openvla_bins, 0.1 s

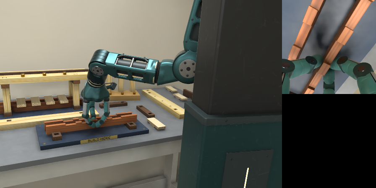R -163 103 959, -6 95 30, 40 30 -87, 8, tips 0 -19 152, 7 4 152, -8 5 150. Base. Camera 425, 5 -96 -28

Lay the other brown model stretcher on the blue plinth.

128 129 128 128 128 128 0 128 128 128 128 128 128 128 128 128 128 128 128
